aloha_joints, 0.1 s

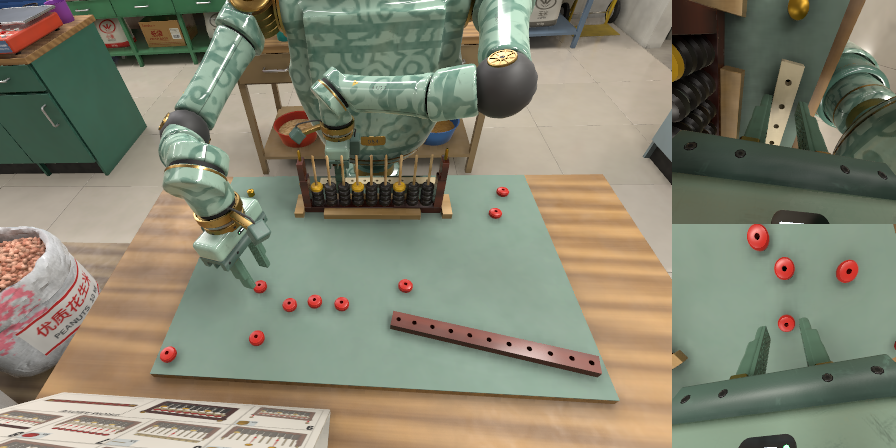R joints 60 28 -42 85 106 -131 15, 551 -197 70, 5 15 -99, 94 -34 -1, 36. L joints 90 -4 -105 112 107 -95 57, 261 -72 29, 0 -1 -100, -100 -1 0, 29. Torso joints 339. Base. Camera 902 6 563, -68 -11 -73, -8 99 -8
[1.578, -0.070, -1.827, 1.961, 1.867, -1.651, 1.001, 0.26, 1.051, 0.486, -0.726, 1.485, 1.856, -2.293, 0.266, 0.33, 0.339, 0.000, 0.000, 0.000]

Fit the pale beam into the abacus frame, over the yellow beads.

[1.579, -0.073, -1.827, 1.960, 1.869, -1.650, 1.002, 0.01, 1.051, 0.486, -0.726, 1.485, 1.856, -2.293, 0.266, 0.33, 0.339, 0.000, 0.000, 0.000]
